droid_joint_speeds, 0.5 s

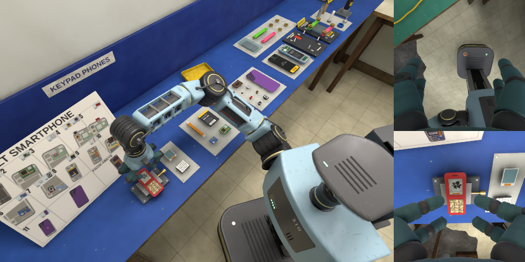R joints 131 43 -114 81 -62 99 4, 508 -259 907, 0 0 -100, -87 -49 0, 37, tips 19 -26 111, 19 26 111, -19 26 111, -19 -26 111. L joints 158 44 -118 101 -41 104 -39, 364 194 1003, 0 0 -100, 0 -100 0, 112, tips 19 66 131, 19 -66 131, -19 -66 131, -19 66 131. Torso joints 447. Base. Camera 436 86 1600, -16 -53 -83, -96 27 2

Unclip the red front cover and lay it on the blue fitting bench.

[-0.01, -0.01, 0.00, -0.02, 0.00, 0.00, -0.01, 0.67, 0.000, 0.000, 0.000, 0.000, 0.000, 0.000, 0.000, 0.000, 0.000, 0.000, 0.000, 0.000, -0.01, -0.01, 0.00, -0.01, 0.00, 0.00, -0.01, 0.00, 0.000, 0.000, 0.000, 0.000, 0.000, 0.000, 0.000, 0.000, 0.000, 0.000, 0.000, 0.000, 0.000, 0.006, -0.002, 0.025]
